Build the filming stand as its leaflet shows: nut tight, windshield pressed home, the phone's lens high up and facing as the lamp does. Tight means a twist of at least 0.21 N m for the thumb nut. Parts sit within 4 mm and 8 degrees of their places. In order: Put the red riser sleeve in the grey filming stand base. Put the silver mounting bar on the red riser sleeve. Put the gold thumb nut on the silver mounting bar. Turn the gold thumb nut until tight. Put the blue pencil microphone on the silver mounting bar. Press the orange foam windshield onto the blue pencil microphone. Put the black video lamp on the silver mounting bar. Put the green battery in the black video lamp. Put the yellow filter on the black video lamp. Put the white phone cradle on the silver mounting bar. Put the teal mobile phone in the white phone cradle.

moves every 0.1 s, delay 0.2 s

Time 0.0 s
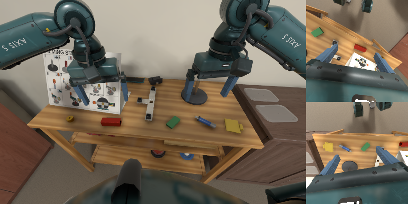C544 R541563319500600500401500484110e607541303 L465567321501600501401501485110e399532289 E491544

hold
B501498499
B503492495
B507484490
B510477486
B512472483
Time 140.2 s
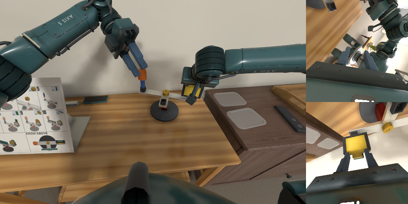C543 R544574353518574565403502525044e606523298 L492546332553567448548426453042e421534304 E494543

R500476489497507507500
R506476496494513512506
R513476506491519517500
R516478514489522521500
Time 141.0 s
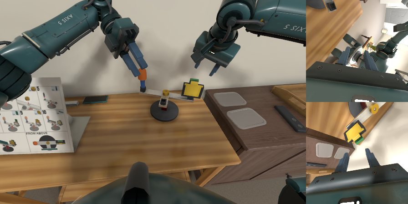C543 R550556354508590543425477562050e610519293 L492546332553567448548426453042e421534304 E494543

R511485512492517516500
R507491508495510510500
R503496504498505504500
hold
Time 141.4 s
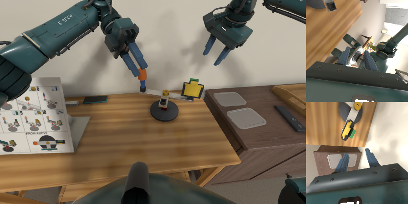C543 R555549360494595530453471583050e610519293 L492546332553567448548426453042e421534304 E494543

R500500500500500500500
hold
hold
B500503503
B501509508
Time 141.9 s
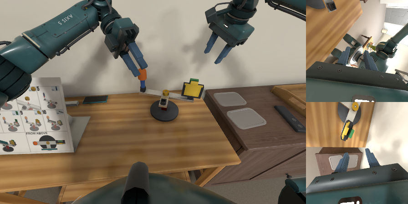C543 R556548361492595529456470585050e610519293 L492546332553567448548426453042e421534304 E494543

B501517514
B502523520
R498500500 B502528524
B502531528
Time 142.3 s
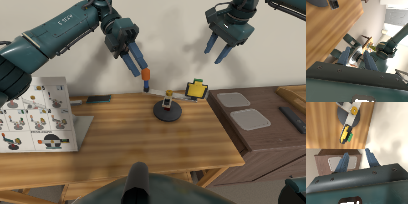C543 R556548361492595529456470585050e608519294 L492546332553567448548426453042e419534303 E494543

B502534530
B502535531
B502535531
B502533530
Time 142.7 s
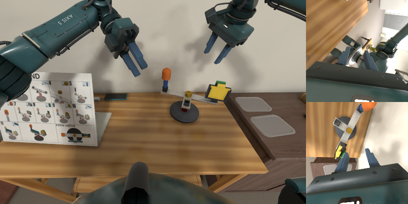C543 R556548361492595529456470584050e610519293 L492546332553567448548426453042e421534304 E494543

B502531528
B501527524
B501522519
B501515514
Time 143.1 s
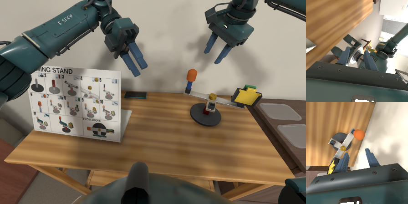C543 R556548361492595529456470585050e608519294 L492546332553567448548426453042e419534303 E494543

B501509509
B501504504
B502505504
B503511510
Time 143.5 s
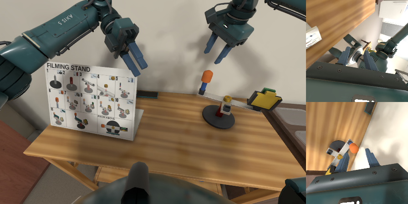C543 R556548361492595529456470585050e610519293 L492546332553567448548426453042e421534304 E494543

B505518517
B507525523
B509530527
B510533530
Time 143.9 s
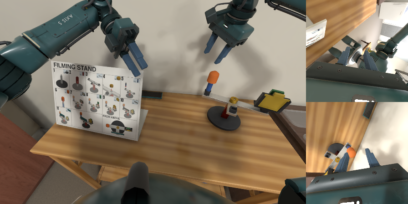C543 R556548361492595529456470584050e608519295 L492546332553567448548426453042e419534303 E494543

B510535532
B510536532
B510535532
B510532530
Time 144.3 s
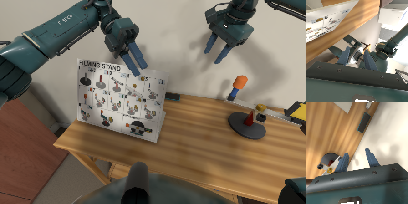C543 R556548361492595529456470585050e607519295 L492546332553567448548426453042e418534303 E494543

B509528526
B507524522
B505518517
B503511511
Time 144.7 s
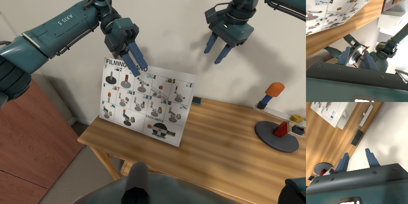C543 R556548361492595529455471585050e608519294 L492546332553567448548426453042e419534303 E494543

hold
hold
hold
hold
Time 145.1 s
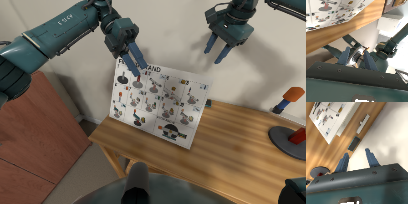C543 R556548361492595529456470585050e610519293 L492546332553567448548426453042e421534304 E494543

hold
hold
hold
R498507502499502502500
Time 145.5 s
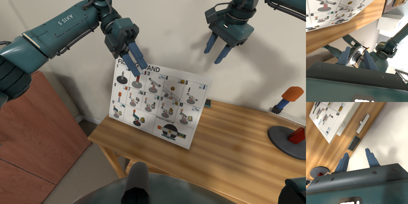C543 R556548361492595529456470584050e610519293 L492546332553567448548426453042e421534304 E494543

R496516506498505505500
R494531511495510509500
R491543515493514513500
R489552518492516516500
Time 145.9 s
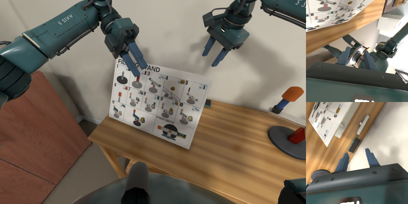C543 R554555363488596527464471589050e610522295 L492546332553567448548426453042e421534304 E494543

R488555520492517517500
R488556520492517517500
R487556520492518517500e493525510
R487555520492518517500
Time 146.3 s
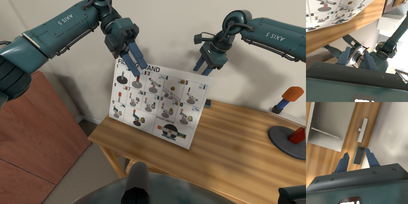C543 R549577371471594520493477597050e608533299 L492546332553567448548426453042e421534304 E494543

R488554521493518517500
R488553520493517516500
R489547518493515515500
R492535514495511511500
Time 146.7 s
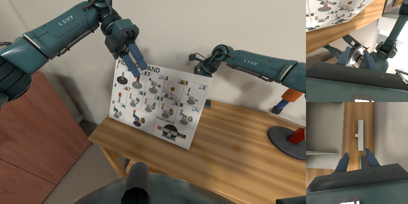C543 R545598379456588519520489597050e605543302 L492546332553567448548426453042e421535304 E494543

R495522509497507507500
R497510504499504503500
hold
R500499501
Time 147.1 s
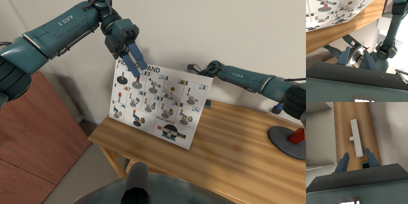C543 R542612384446582520535501594050e599553305 L492546332553567448548426453042e421535304 E494543

hold
R499500501
R497503502
R494507504501500501500
R489514506
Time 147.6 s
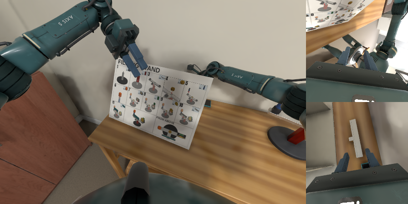C543 R541612384447582520535500594050e599554305 L492546332553567448548426453042e421535304 E494543

R485518507500500501490
R486519507
R489516506
R493512503
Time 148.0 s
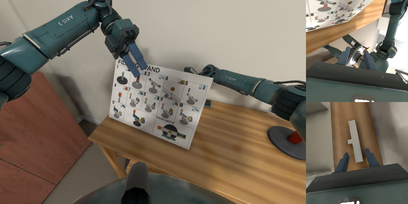C543 R536618387445581520535500594044e593558308 L492546332553567448548426453042e421535304 E494543

R495507501
hold
hold
hold
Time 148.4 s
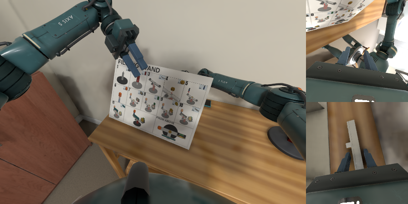C543 R534622388445581520535500594040e590560309 L492546332553567448548426453042e421535304 E494543

R500500500500500500460
hold
hold
hold
hold
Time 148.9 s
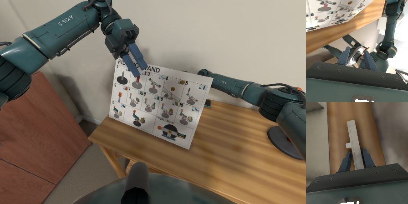C543 R534622388445581521535500594026e590560309 L492546332553567448548426453042e421535304 E494543

hold
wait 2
R501496500 L500502500
R503490499 L500505500
R507478497 L500509499
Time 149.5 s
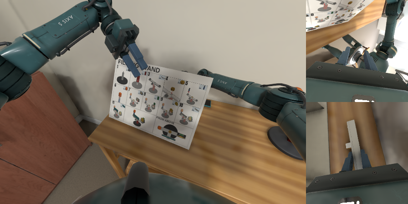C543 R534622388445581520535500594023e590559309 L492546332553567448548426453042e421535304 E494543

R511466495501499500500 L500511499
R513453491501498500500 L500509500
R511445488502497501500 L500506500
R507439486502497501500e523471488
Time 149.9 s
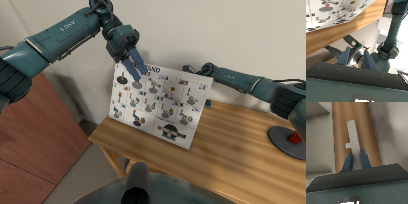C543 R537611386446581521535499594023e595555307 L492550332553567448548426453042e420536303 E494543

R504436485502496501500e519471488
R503436483503495501500e516472488 L500500500
R504436482503494501500e514476488
R504437479503494501500
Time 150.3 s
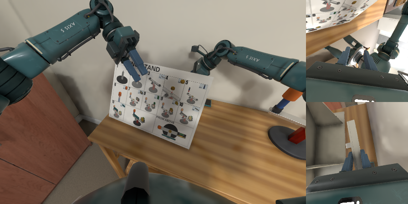C543 R540582379443580521529495596023e606540301 L492550332553567448548426453042e420537303 E494543

R503437476504493501500
R503440471505492501500
R503443467506491502500
R502450460508488502500
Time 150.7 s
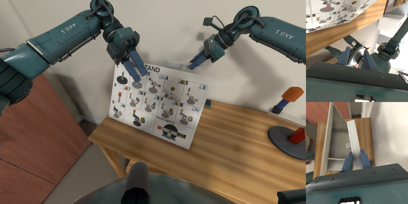C543 R542556369441578520519489597023e612532295 L492551332553567448548426453042e420537303 E494543

R499460453510484503500
R493477447513480503500e522502472
R486495444515477503500
R475515450517474504500
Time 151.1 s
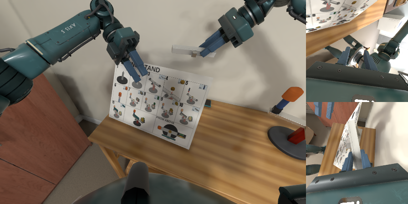C543 R542540353435574519503477597023e617530288 L492551332553567448548426453042e420537304 E494543

R466529459518472504500
R456535471517473504500
R448534481517474504500
R443528492516476504500e478510532 L500500500
